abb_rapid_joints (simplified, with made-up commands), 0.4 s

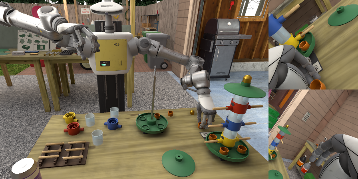R joints 116 85 -103 133 51 -19 66, 581 -111 384, 35 36 -86, 60 62 50, 60, tips 12 13 134, 26 89 136, 7 89 135, -11 43 72. L joints 29 70 -36 111 48 -60 43, 645 408 25, 0 0 -100, -100 7 0, 23, tips 15 -27 134, 26 -66 136, 7 -67 135, -11 -43 71. Torso joints 574. Base. Camera 1238 -66 513, -89 19 -41, 20 98 1
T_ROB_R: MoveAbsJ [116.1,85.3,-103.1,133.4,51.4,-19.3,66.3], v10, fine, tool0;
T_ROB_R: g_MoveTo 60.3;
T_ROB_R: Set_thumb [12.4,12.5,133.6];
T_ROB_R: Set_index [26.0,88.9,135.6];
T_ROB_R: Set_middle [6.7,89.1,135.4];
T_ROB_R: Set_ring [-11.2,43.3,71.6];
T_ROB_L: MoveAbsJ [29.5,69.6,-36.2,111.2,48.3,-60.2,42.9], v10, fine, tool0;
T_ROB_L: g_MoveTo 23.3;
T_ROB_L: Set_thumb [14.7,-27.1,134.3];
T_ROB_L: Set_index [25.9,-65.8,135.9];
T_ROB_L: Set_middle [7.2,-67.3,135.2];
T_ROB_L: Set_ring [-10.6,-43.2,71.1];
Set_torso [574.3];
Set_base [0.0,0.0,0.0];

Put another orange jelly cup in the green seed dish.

T_ROB_R: Set_thumb [12.6,13.3,133.8];
T_ROB_R: Set_index [25.9,89.1,135.6];
T_ROB_R: Set_middle [6.7,89.7,135.4];
T_ROB_R: Set_ring [-11.1,43.2,71.7];
T_ROB_L: MoveAbsJ [33.9,66.6,-37.4,116.6,46.0,-68.4,48.8], v200, fine, tool0;
T_ROB_L: g_MoveTo 6.9;
T_ROB_L: Set_thumb [15.0,-37.1,131.9];
T_ROB_L: Set_index [25.3,-62.7,134.2];
T_ROB_L: Set_middle [6.5,-62.2,133.5];
T_ROB_L: Set_ring [-10.6,-43.2,65.7];
Set_base [0.0,0.1,0.0];
